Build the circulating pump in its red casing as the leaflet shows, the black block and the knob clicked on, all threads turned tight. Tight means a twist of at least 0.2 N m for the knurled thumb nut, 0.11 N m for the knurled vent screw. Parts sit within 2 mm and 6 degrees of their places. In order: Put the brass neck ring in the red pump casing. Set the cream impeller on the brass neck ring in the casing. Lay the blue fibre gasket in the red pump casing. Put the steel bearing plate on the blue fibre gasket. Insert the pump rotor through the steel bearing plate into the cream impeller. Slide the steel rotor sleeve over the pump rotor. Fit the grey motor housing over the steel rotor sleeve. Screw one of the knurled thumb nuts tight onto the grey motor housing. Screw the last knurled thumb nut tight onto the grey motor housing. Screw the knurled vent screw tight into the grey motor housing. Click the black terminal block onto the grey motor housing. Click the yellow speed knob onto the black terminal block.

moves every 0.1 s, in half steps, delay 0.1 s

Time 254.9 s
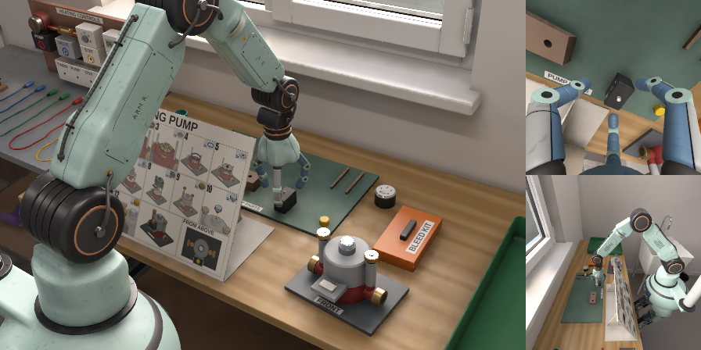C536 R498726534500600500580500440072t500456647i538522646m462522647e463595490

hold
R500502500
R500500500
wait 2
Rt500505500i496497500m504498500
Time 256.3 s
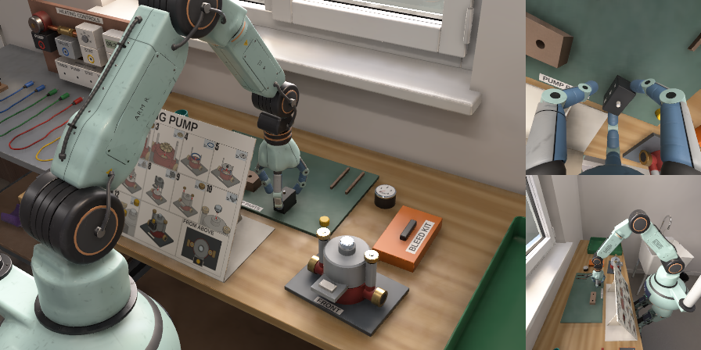C536 R498729533500600500580500440054t500467647i532518647m468517647e464596492

Rt500505500
Rt500505500
Rt500505500
Rt500505500
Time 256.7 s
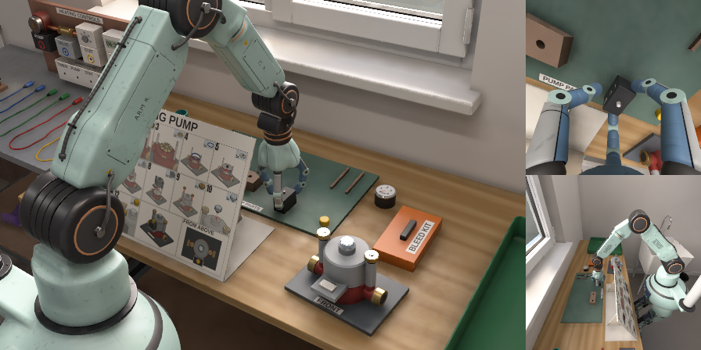C536 R498729534500600500580500440051t500473647i532519647m468518647e464596492

Rt500505500
Rt500505500
Rt500505500
Rt500505500
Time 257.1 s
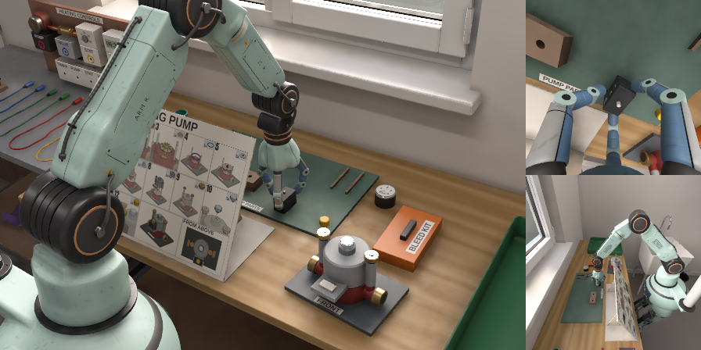C536 R498729533500600500580500440047t500480647i532519647m468518647e464596492

Rt500505500
Rt500505500
Rt500505500
Rt500505500
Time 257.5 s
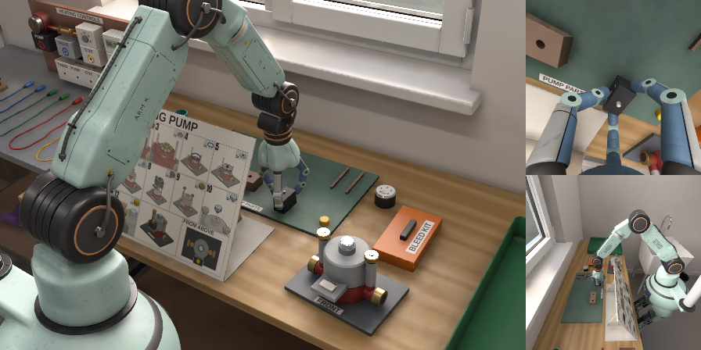C536 R498729533500600500580500440044t500485647i532519647m468518647e464596492

Rt500506500
Rt500504498i494496499m506496499
Rt500510493i483490494m518490494
Rt500516489i473484488m527484488
